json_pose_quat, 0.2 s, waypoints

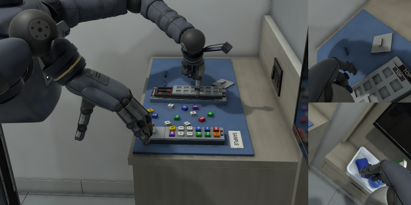R 319 -347 261, 0 0 -100, 100 0 0, 96, tips 15 -12 123, 21 106 124, 4 106 125, -13 107 122, -28 104 102. L 536 271 56, 0 0 -100, -13 -99 0, 72, tips 15 12 123, 15 -105 123, 6 -44 74, -10 -40 67, -21 -39 60. Base. Camera 403 -959 643, -1 89 -47, 100 0 -3
{"right": {"position": [0.319, -0.347, 0.261], "rotation": [0.000, -0.707, -0.707, 0.000], "gripper": 0.096, "thumb": [0.015, -0.012, 0.123], "index": [0.021, 0.106, 0.124], "middle": [0.004, 0.106, 0.125], "ring": [-0.013, 0.107, 0.122], "little": [-0.028, 0.104, 0.102]}, "left": {"position": [0.536, 0.271, 0.056], "rotation": [0.001, 0.998, -0.063, 0.000], "gripper": 0.072, "thumb": [0.015, 0.012, 0.123], "index": [0.015, -0.105, 0.123], "middle": [0.006, -0.044, 0.074], "ring": [-0.010, -0.040, 0.067], "little": [-0.021, -0.039, 0.060]}, "base": [0.000, 0.000, 0.000]}

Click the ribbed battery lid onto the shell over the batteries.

{"right": {"position": [0.319, -0.347, 0.260]}, "left": {"position": [0.540, 0.274, 0.056], "rotation": [0.001, 0.995, -0.102, 0.000], "gripper": 0.057, "thumb": [0.015, 0.001, 0.125], "index": [0.015, -0.088, 0.123], "ring": [-0.010, -0.040, 0.066], "little": [-0.021, -0.039, 0.059]}}
